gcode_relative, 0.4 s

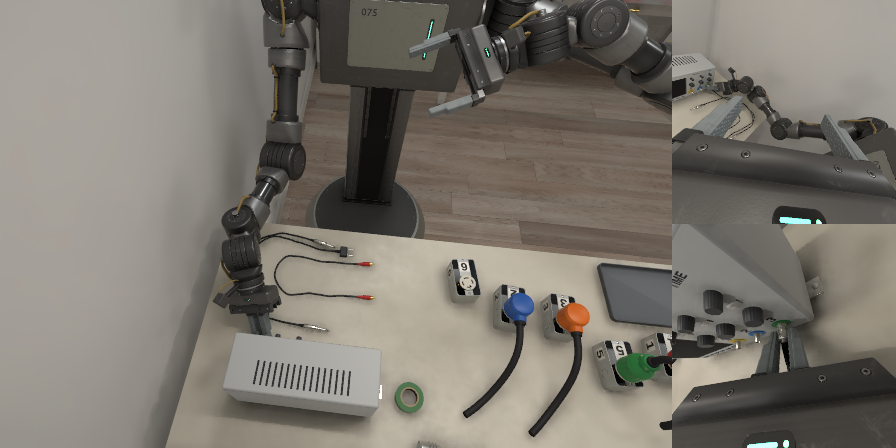R 751 -240 44, 70 27 -66, -1 -92 -39, 13. L 388 48 497, 26 -92 -29, -87 -35 35, 110. Base. Camera 993 -61 963, -53 -4 -85, -10 100 1

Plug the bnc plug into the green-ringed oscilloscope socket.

T1 G91 G1 X-1.0 Y-0.3 Z0.3 A13.2 B-0.4 C0.3 S0.1
